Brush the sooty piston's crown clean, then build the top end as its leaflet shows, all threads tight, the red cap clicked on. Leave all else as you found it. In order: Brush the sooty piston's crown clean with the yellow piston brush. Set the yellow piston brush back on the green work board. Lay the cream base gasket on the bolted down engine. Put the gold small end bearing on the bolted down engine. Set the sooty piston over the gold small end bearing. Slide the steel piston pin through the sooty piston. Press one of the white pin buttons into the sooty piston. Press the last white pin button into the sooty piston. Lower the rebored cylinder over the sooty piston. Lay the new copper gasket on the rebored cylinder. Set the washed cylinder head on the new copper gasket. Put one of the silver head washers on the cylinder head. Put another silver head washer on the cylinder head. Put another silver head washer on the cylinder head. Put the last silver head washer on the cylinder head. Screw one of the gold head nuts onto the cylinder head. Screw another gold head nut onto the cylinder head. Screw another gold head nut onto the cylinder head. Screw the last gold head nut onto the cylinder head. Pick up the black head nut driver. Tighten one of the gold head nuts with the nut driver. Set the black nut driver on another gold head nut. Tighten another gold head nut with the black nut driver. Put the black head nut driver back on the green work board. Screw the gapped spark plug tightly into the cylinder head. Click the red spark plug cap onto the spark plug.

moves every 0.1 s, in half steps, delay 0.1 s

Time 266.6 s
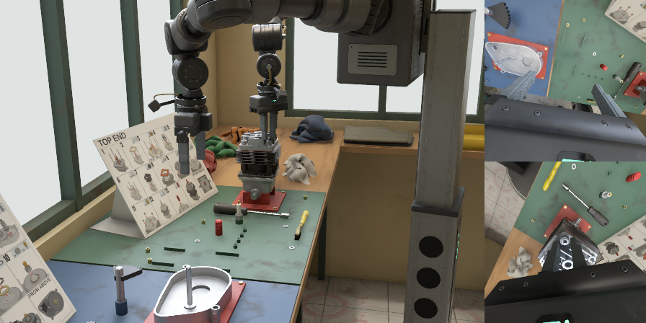C516 R519600660500600500420500440021e527501712 L471592563500600500523500597110e491497512

hold
R502492502 L505504505500502500460
R502482504 L513510512500504500460
R502470516500504500500 L525520525500506500460
R504466533500510500500 L538530537500508500460
R509472563500520500500 L552542550500512500460e469526539
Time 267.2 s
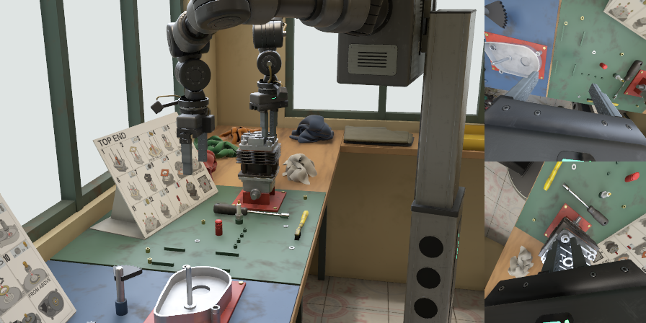C516 R519597661500600500420500441021e527499713 L472593564500600500525500597091e490497513

R512482590498526500500 L565552562500516500460e462540550
R515490611498532498500 L572558571500518500462e452544567
R517492615500534498500 L574558573500520500500
R517492615500536500500 L574560573500520500500
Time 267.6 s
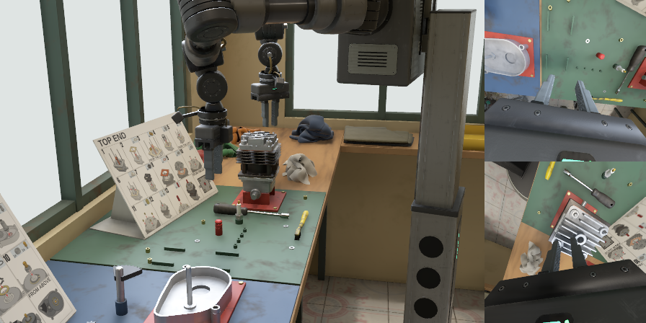C516 R521593678500600500410500456021e535495733 L485604577500600500535500594027e480505527

R515488614500536500500 L574560571502518500500
R515488614500536500500 L574560569502518500500
R517490615500534500500 L576560571500518500500
R517490617500534500500 L576560573500520498500e479568626
